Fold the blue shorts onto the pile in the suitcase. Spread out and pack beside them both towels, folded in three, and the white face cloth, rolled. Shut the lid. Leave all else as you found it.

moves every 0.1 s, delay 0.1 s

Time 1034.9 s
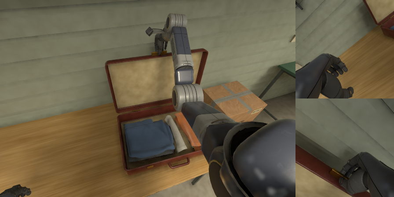C546 R518592431496599514476485596004t516539623i521558625m504559625r487559622l473556609e536587334 L396646269493597525525526407042t515482624i521425625m504424625r488424621l473422609e473631222 E473546

R507498473504500501500
R508499471504500501500
R508499470504500501500
R508500470504500501500
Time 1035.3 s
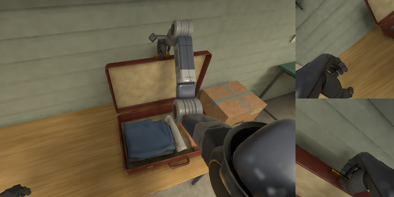C546 R521591420495598521476478595004t516539623i521558625m504558625r487559622l473556609e538599328 L396646269493597525525526407042t515482624i521425625m504424625r488424621l473422609e473631222 E473546

R508501470504500501500t501511496i500492497r500498499l500499500
R508502469505500501500
R508503470505500501500
R508504471504500501500
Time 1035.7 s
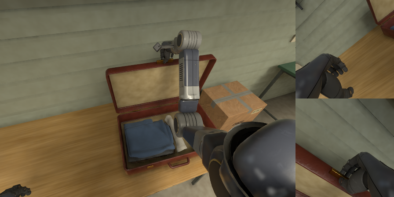C546 R524592408493596529476471593004t516539623i521557625m504558625r487559622l472555609e539610321 L396646269493597525525526407042t515482624i521425625m504424625r488424621l473422609e473631222 E473546

R507505472504500501500
R507505473505500501500
R507506474504500502500
R506506476504500502500
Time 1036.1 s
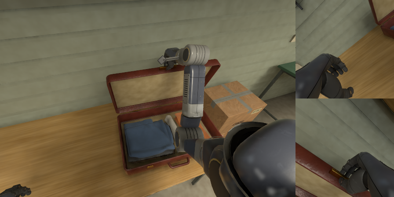C546 R527594395491593537477462590004t516539623i521557625m504558625r487559621l473555609e541621309 L396646269493597525525526407042t515482624i521425625m504424625r488424621l473422609e473631222 E473546

R505506479504500501500
R505505481503500501500r500499500
R504505483503500501500
R504505486503500500500
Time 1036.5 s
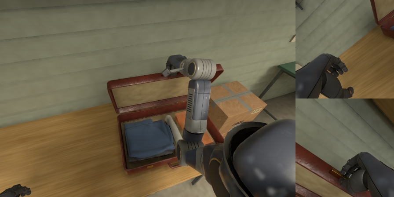C546 R529597386489590542478457587004t516539623i521557625m504558625r487559622l473555609e541627299 L396646269493597525525526407042t515482624i521425625m504424625r488424621l473422609e473631222 E473546

R503503489
hold
hold
hold
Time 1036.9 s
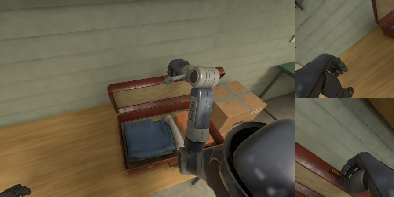C546 R530598383489589544478455586004t516539623i521557625m504558625r487559622l473555609e541628297 L396646269493597525525526407042t515482624i521425625m504424625r488424621l473422609e473631222 E473546

Re505500499
Re513500499
Re518500499
Re519500499
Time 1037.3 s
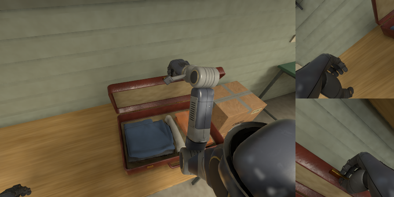C546 R530598383489589544478455586004t516539623i521557625m504558625r487558622l473555609e546628296 L396646269493597525525526407042t515482624i521425625m504424625r488424621l473422609e473631222 E473546

Re519500500
Re519499500
Re520498499
R500499499501500501500e521497499
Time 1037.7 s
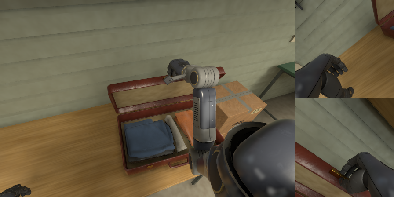C546 R530598383489589544478455586004t516539623i521557625m504558625r487558622l473555609e552628296 L396646269493597525525526407042t515482624i521425625m504424625r488424621l473422609e473631222 E473546

R501501496e514500495
R502503491502500501500e504504488
R503505487503500501500e496508481
R504506484503500500500
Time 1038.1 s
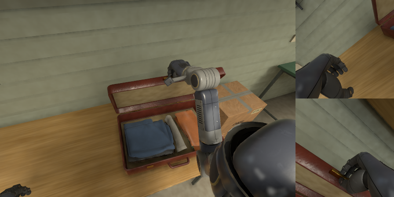C546 R530599381488588546478452585004t516539623i522557625m504558625r487558622l473555609e557629291 L396646269493597525525526407042t515482624i521425625m504424625r488424621l473422609e473631222 E473546

R505507482503500501500t500513496i499493498
R505509481504500501500
R505510480504500501500
R506511479504500501500
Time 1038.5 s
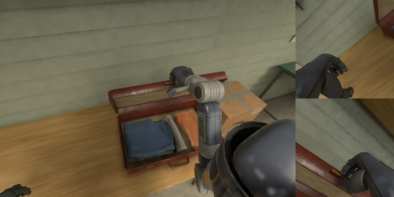C546 R532602375487585550479448583004t516539624i521557625m504558625r487558622l473555609e554632282 L396646269493597525525526407042t515482624i521425625m504424625r488424621l473422609e473631222 E473546

R506513478505500501500
R506514477506500501500
R506516476505500502500
R506517476505500502500t501513495i499492497r501500500
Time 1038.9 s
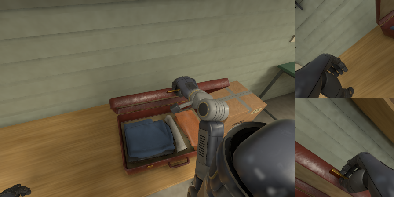C546 R534608365486580558480441578004t516539624i521557625m504558625r487558622l473555609e540635258 L396646269493597525525526407042t515482624i521425625m504424625r488424621l473422609e473631222 E473546

R506518476506500501500
R506519476506500501500
R506520477506500501500
R506521478506500502500i500493497r500498499
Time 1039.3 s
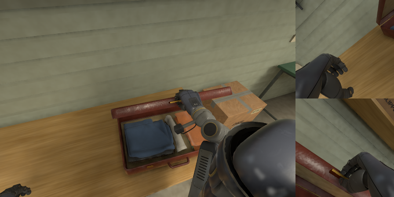C546 R537614356484575564481434573004t515539624i520557625m504558625r488559622l473555609e528630243 L396646270493597525525526407042t515482624i521425625m504424625r488424621l473422609e473631223 E473546

R506521478505500502500e476480473
R505522479505500501500e479481479
R505521481506499501500e483483484
R505521481506499501500r499500500e487486488
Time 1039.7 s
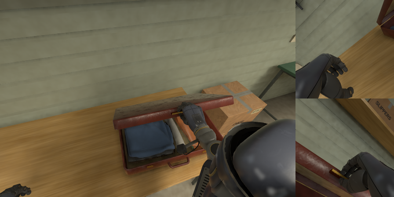C546 R539624346482568571484427566004t515539624i521557624m504558625r488558621l473555609e515619229 L396646270493597525525526407042t515482624i521425625m504424625r488424621l473422609e473631223 E473546

R504521483505500501500
R504520484505500501500
R504518486505500501500
R504517487504500501500i500493498r501499500
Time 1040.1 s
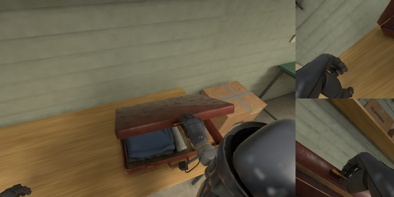C546 R541634339481562576485421560004t515539624i521557624m504558625r487558621l473555609e510616226 L396646270493597525525526407042t515482624i521425625m504424625r488424621l473422609e473631223 E473546

R503516488503500501500
R503515490503500501500
R502513491503499501500
R502511492502499501500
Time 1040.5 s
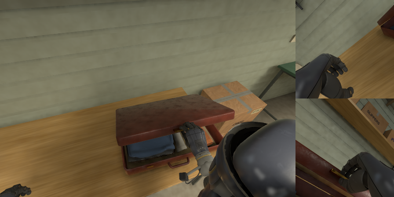C546 R542640335480557580486418555004t515538624i521557625m504558625r488558621l473555609e509615227 L396646270493597525525526407042t515482624i521425625m504424625r488424621l473422609e473631223 E473546

R501507495
R501503497501500500500
hold
hold
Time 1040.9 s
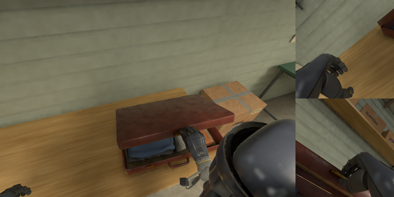C546 R543643333480555581486417554004t515538624i521557625m504558625r488558621l473555609e508616228 L396646270493597525525526407042t515482624i521425625m504424625r488424621l473422609e473631222 E473546

R500500499
R501503497
R501508494502500501500
R502511493503500501500
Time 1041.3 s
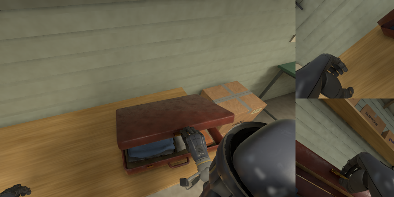C546 R543644333480555581487416553004t515538624i521557625m504558625r488558621l473555609e508616228 L396646270493597525525526407042t515482624i521425625m504424625r488424621l473422609e473631223 E473546

R502514492503500501500
R502516491503500501500
R503518490504500501500t502514494
R503520490504500501500
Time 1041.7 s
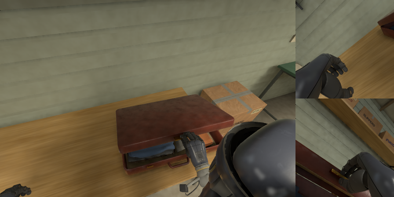C546 R543650330479551584488414549004t515538624i521557625m504558625r488558621l473555609e509617230 L396646270493597525525526407042t515482624i521425625m504424625r488424621l473422609e473631222 E473546

R503521490504500501500
R502522490504500501500
R502523490504500501500m501499500r500499500
R502522491504500501500
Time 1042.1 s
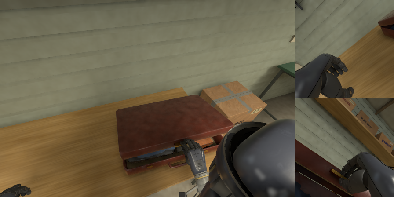C546 R544659326478545587489411543004t516538624i521556625m504557625r488558621l473555609e511620233 L396646270493597525525526407042t515482624i521425625m504424625r488424621l473422609e473631222 E473546

R502522492504499501500
R502521493504499501500
R502520493504500501500
R501518494503500501500
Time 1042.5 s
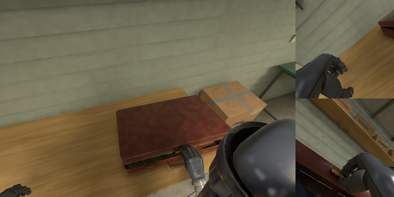C546 R545669323477538590491408537004t516538624i521557625m505558625r488557622l473555609e516625238 L396646270493597525525526407042t515482624i521425625m504424625r488424621l473422609e473631222 E473546

R501516495503500501500
R501514496502500500500
R501511496501500500500
hold
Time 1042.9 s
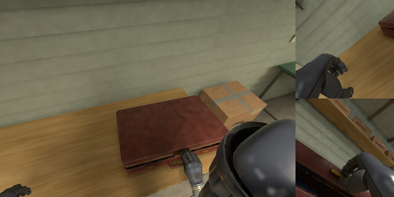C546 R545676322477533592492406532004t516538624i521556625m505558625r488557622l473555609e521629243 L396646269493597525525526407042t515482624i521425625m504424625r488424621l473422609e473631222 E473546

R500501498500500500500
hold
hold
hold
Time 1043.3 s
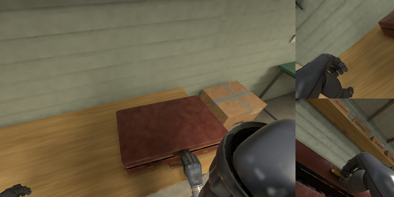C546 R546678322477532592492405531004t516538624i521556625m505558625r488557622l473555609e522629244 L396646270493597525525526407042t515482624i521425625m504424625r488424621l473422609e473631222 E473546

R500501498
R500504498501500500500
R500505497
R501505497501499500500
R500505498
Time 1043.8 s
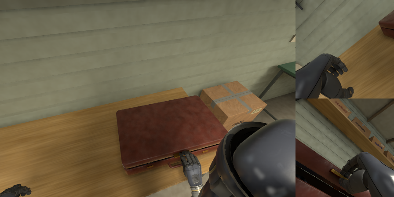C546 R546680321477531592492405530004t516538624i521557625m505558625r488557622l473555609e523630245 L396646270493597525525526407042t515482624i521425625m504424625r488424621l473422609e473631222 E473546

R500504498501500501500
R500505497
R500505498501500500500
R500505498
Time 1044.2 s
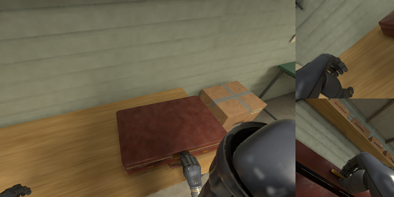C546 R546682321477530593493404529004t516538624i521556625m505558625r488557622l473555609e526631248 L396646270493597525525526407042t515482624i521425625m504424625r488424621l473422609e473631222 E473546

R501505497
R501505498501500500500
R500505498
R500505498501500500500
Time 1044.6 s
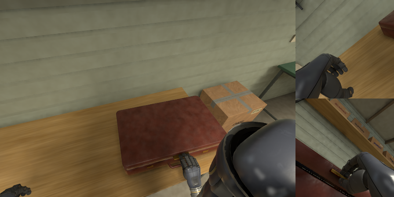C546 R546685321477528593493404527004t516538624i521556625m505558625r488557622l473555609e529633251 L396646269493597525525526407042t515482624i521425625m504424625r488424621l473422609e473631222 E473546

R500505498
R500505498
R500504498501500501500
R500503498
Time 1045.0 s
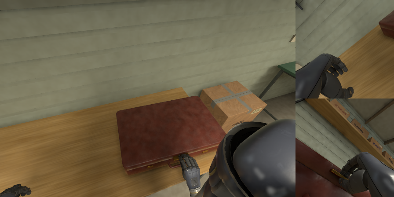C546 R546687321477527594493404526004t516538624i521557625m505558625r488557622l473555609e531633254 L396646270493597525525526407042t515482624i521425625m504424625r488424621l473422609e473631222 E473546

R500499499499500500500
hold
hold
hold
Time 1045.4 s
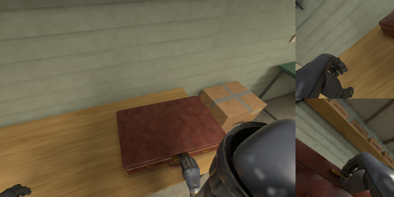C546 R546687321477526594494403525004t516538624i521557625m505558625r488558622l473555609e531633254 L396646270493597525525526407042t515482624i521425625m504424625r488424621l473422609e473631222 E473546

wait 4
R500501498
hold
hold
R500502499
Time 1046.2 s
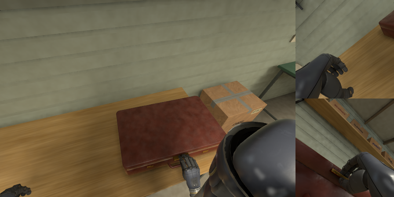C546 R546687321477526594494403525004t516539623i521557625m505558625r488558622l473555609e531634255 L396646270493597525525526407042t515482624i521425625m504424625r488424621l473422609e473631222 E473546

hold
R500503499t502514495i499491497m500497499r500499500
R500503499
R500503499
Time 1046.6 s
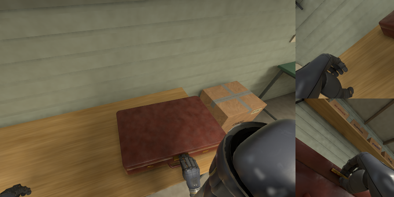C546 R546687321477526594493403525004t516540623i521559625m505559625r488559622l473555609e532634256 L396646270493597525525526407042t515482624i521425625m504424625r488424621l473422609e473631223 E473546

R500504499
hold
hold
R500504500
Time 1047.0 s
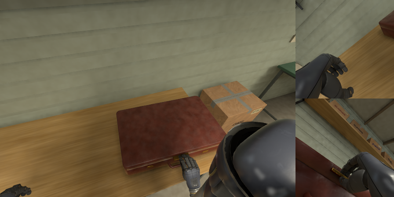C546 R546687321477525594493403524004t516541623i521560626m505560626r488559623l473555609e533634256 L396646270493597525525526407042t515482624i521425625m504424625r488424621l473422609e473631223 E473546

hold
R500500500499500500500t502511495m500494497
R500499500
hold
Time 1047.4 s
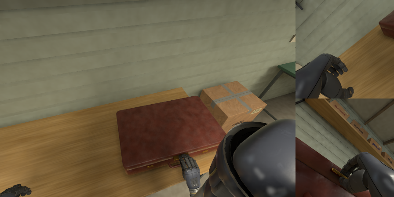C546 R546687321477526594493403525004t516540623i520559625m504559625r488559622l473555609e532634256 L396646270493597525525526407042t515482624i521425625m504424625r488424621l473422609e473631223 E473546

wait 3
Rt501509497i500493498m500497500r500499500
R500501498t500503499i500498499m500499500
R501501497t500499500i500501500m500501500r500501500l500501500
R501501496499500500500m500500499
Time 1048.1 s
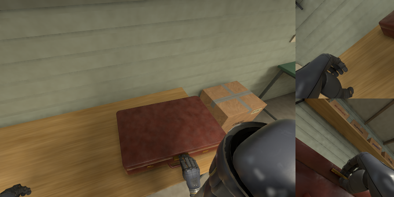C546 R546687321477526594493403525006t516539623i521559625m504560626r487559623l473555609e532634255 L396646270493597525525526407042t515482624i521425625m504424625r488424621l473422609e473631223 E473546

R502501495t500499500i500501500m500501499r500501500l500502500
R502500494499500500500i500499500m500499499l500501500
R502499493498500500500t500493500i500504499m500505499r500508500l500506500
R503499492498500500500t500494500i500503499r500505499l501507500
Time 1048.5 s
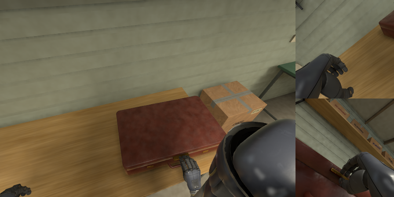C546 R546687318476528593493404527011t516536623i521562626m504562625r487562623l472558609e531633254 L396646270493597525525526407042t515482624i521425625m504424625r488424621l473422609e473631222 E473546

R503498492498500500500t500487501i500510499m500511500r500508499l500515500
R503498492t499493501i500504500m500503501r500503499l500509500
R504497491498500500500t499491501i500506501m500505501r500506500l500509500
R505496490497500499500m500502500r500504500l500505500
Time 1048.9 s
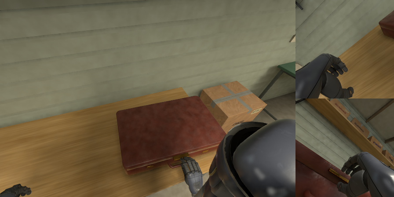C546 R548687315476530592493405529029t515526624i521569625m504570625r487569622l473570610e529633253 L396646270493597525525526407042t515482624i521425625m504424625r488424621l473422609e473631223 E473546

R506494489496499499500t500494500i500504500m500504500r500505500l500505500
R508491488494499499500t500497500i500502500m500502500r500502500
R509486488493499498500t500497500i500503500m500503500r500503500l500503500
R510483488493499498500t500497500i500503500m500503500r500503500l500503500
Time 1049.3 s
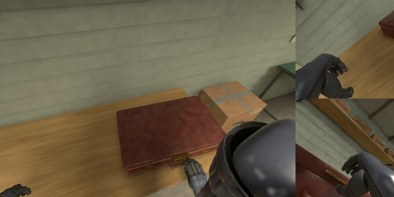C546 R550684310476538589491407537038t515520624i521573626m504574625r487574622l473576610e525631248 L396646270493597525525526407042t515482624i521425625m504424625r488424621l473422609e473631223 E473546

R510481490493499498500t500497500i500503500l500503500
R510479493493498498500t500497500i500502500m500502500r500502500l500503500
R510478496493498498500
R509478498492498497500t500498500i500502500m500502500r500502500
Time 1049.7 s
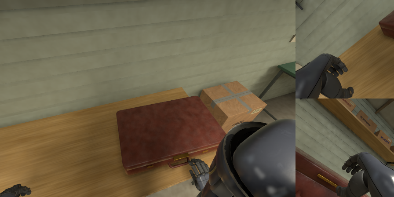C546 R555674307475550583486413548045t515517625i521577626m504577625r487577622l473580610e518626240 L396646270493597525525526407042t515482624i521425625m504424625r488424621l473422609e473631223 E473546

R508478499491498497500m500501500
R509477499491498497500m500501500l500501500
R509477500492498497500
R508478501493498498500t500499500i500501500m500501500r500501500
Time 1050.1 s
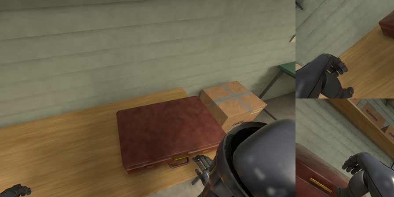C546 R558666306475561575481421558048t515516624i521578626m504578625r487579622l472581610e515624237 L396646270493597525525526407042t515482624i521425625m504424625r488424621l473422609e473631223 E473546

R507479501493498498500
R507480502494499498500l500501499
R506483502495499498500
R505486501496499499500l500501500
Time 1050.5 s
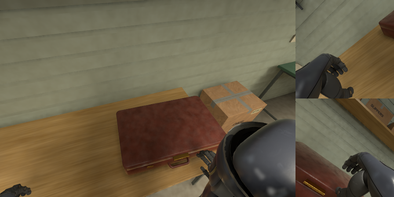C546 R561657307475569568477428565049t514515624i521579626m504579625r487579622l472581609e514623235 L396646270493597525525526407042t515482624i521425625m504424625r488424621l473422609e473631223 E473546

R503492500
R501497500
hold
hold
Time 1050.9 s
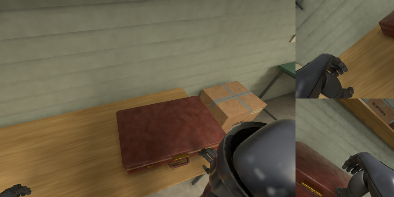C546 R562654307475571566476430567049t514515624i521579626m504579625r487579622l472582609e515623235 L396646270493597525525526407042t515482624i521425625m504424625r488424621l473422609e473631223 E473546

hold
hold
hold
hold
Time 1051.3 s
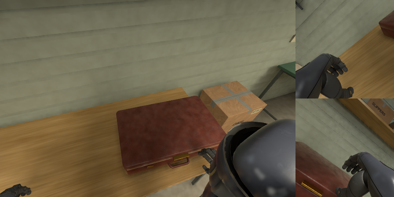C546 R562654307475571566476430567049t514515624i521579626m504579625r487579622l472582609e515623235 L396646270493597525525526407042t515482624i521425625m504424625r488424621l473422609e473631223 E473546

hold
hold
hold
hold
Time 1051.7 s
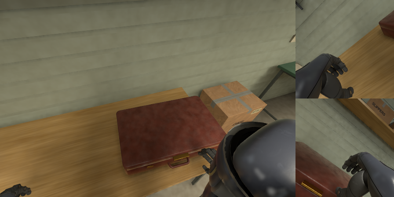C546 R562654307475571566476430567049t514515624i521579626m504579625r487579622l472582609e515623235 L396646270493597525525526407042t515482624i521425625m504424625r488424621l473422609e473631223 E473546

done
